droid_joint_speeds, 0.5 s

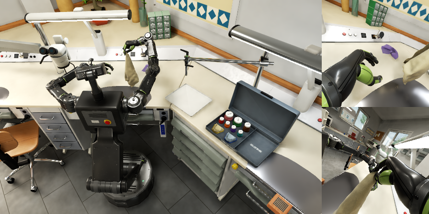R joints 99 20 -60 37 144 -100 -56, 523 -76 331, -27 54 -80, -13 80 58, 0, tips 13 59 117, 23 51 123, 4 42 118, -10 43 56, -22 42 51. L joints 79 53 -74 95 106 -37 41, 557 102 139, -12 -81 -58, -99 16 -1, 41, tips 15 -19 125, 24 -74 125, 6 -75 126, -10 -40 66, -22 -39 59. Torso joints 358. Base. Camera -938 -536 1235, 69 10 -71, 8 -99 -6

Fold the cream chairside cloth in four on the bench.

[0.00, 0.00, 0.00, 0.01, 0.00, 0.00, 0.00, 1.00, 0.000, 0.000, 0.000, 0.000, 0.000, 0.000, 0.000, 0.000, 0.000, 0.000, 0.000, 0.000, 0.000, 0.000, 0.000, -0.06, 0.01, 0.02, 0.03, 0.05, 0.07, 0.01, 0.57, 0.000, 0.000, 0.000, 0.000, 0.000, 0.000, 0.000, 0.000, 0.000, 0.000, 0.000, 0.000, 0.000, 0.000, 0.000, 0.000, 0.000, 0.000, 0.000]
